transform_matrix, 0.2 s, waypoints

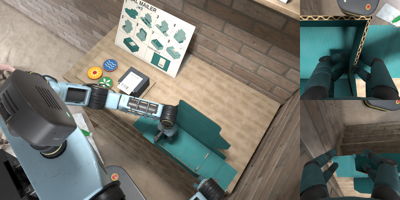R 409 -313 848, 22 5 -97, -20 98 0, 58, tips 19 -38 131, 19 37 131, -19 37 131, -19 -38 131. L 440 -7 815, 0 0 -100, -20 98 0, 0, tips 18 10 128, 19 -3 127, -19 -6 128, -19 7 128. Base. Camera 117 -311 1989, 28 38 -88, 79 -61 -1
right matrix: -0.956 -0.197 0.219 0.409 -0.192 0.980 0.048 -0.313 -0.224 0.004 -0.975 0.848; gripper: 0.058; thumb: 0.019 -0.038 0.131; index: 0.019 0.037 0.131; middle: -0.019 0.037 0.131; ring: -0.019 -0.038 0.131
left matrix: -0.980 -0.197 0.004 0.440 -0.197 0.980 0.000 -0.007 -0.004 -0.001 -1.000 0.815; gripper: 0.000; thumb: 0.018 0.010 0.128; index: 0.019 -0.003 0.127; middle: -0.019 -0.006 0.128; ring: -0.019 0.007 0.128
base: 0.000 0.000 0.000

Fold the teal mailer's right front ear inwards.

right matrix: -0.963 -0.198 0.181 0.441 -0.196 0.980 0.030 -0.293 -0.183 -0.006 -0.983 0.848; gripper: 0.060; index: 0.019 0.038 0.131; middle: -0.019 0.038 0.131
left matrix: -0.980 -0.200 0.002 0.442 -0.200 0.980 -0.005 -0.007 -0.001 -0.005 -1.000 0.805; thumb: 0.018 -0.010 0.118; index: 0.019 0.023 0.108; middle: -0.019 0.024 0.108; ring: -0.019 -0.023 0.108
